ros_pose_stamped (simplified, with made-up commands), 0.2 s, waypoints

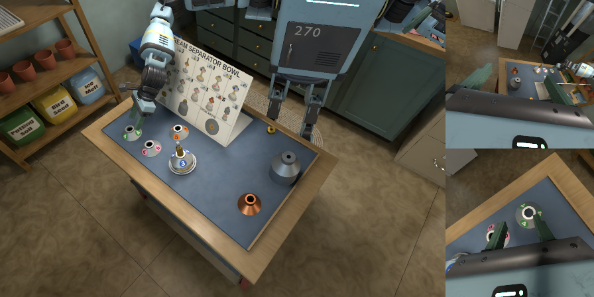R 472 -654 100, 36 -44 -82, -77 -64 0, 55. L 422 184 521, 64 -66 -39, -67 -73 13, 110. Base. Camera 1064 -186 903, -55 -11 -83, -19 98 0
right_pose: {position: {x: 0.4724, y: -0.6542, z: 0.0998}, orientation: {x: 0.864, y: -0.406, z: 0.270, w: 0.125}}
right_gripper: {position: 0.0549}
left_pose: {position: {x: 0.4216, y: 0.1843, z: 0.5205}, orientation: {x: 0.789, y: -0.269, z: 0.493, w: 0.250}}
left_gripper: {position: 0.1100}
base: {forward: 0.0000, left: 0.0000, turn_left: 0.000}

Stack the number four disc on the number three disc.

right_pose: {position: {x: 0.4737, y: -0.6843, z: 0.0888}, orientation: {x: 0.848, y: -0.435, z: 0.268, w: 0.138}}
left_pose: {position: {x: 0.4208, y: 0.1840, z: 0.5211}, orientation: {x: 0.789, y: -0.269, z: 0.493, w: 0.249}}
base: {forward: 0.0003, left: 0.0003, turn_left: 0.000}
